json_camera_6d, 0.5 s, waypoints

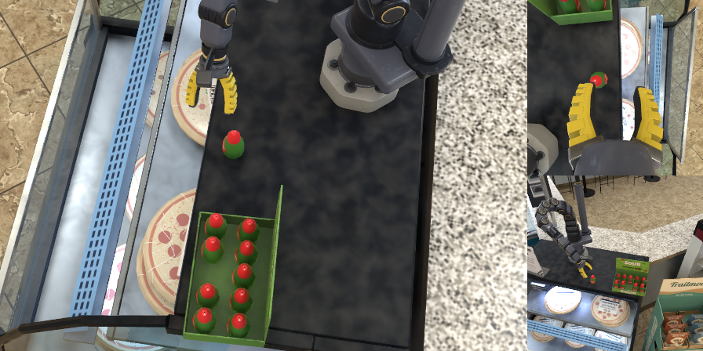R -92 -131 1441, -10 78 61, -97 -22 13, 48. Camera 2579, 6 -42 -90
{"arm": {"position": [-0.092, -0.131, 1.441], "rotation": [-0.236, 0.578, -0.781, -0.967, -0.223, 0.128], "gripper": 0.048}}

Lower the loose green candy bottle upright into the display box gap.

{"arm": {"position": [-0.055, -0.103, 1.485], "rotation": [0.073, 0.526, -0.848, -0.997, 0.024, -0.070], "gripper": 0.046}}
